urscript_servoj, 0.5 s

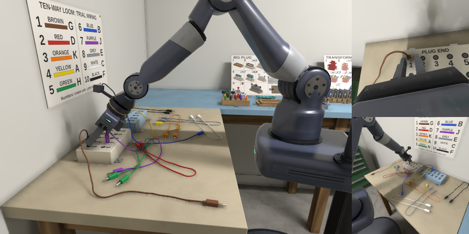R joints -25 53 78 1 8 -1, 657 277 68, 61 28 -74, 42 -91 -1, 24. Torso joints 534. Base. Camera 193 771 349, 33 -89 -32, -94 -35 -1
servoj([-0.4322, 0.9166, 1.3579, 0.0214, 0.1331, -0.0140])
rq_move(200)
set_torso([0.534])
set_base([0.000, 0.000, 0.0000])

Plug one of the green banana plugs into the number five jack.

servoj([-0.4366, 0.8155, 1.4430, 0.0076, 0.1386, 0.0042])
set_base([0.000, 0.000, 0.0002])
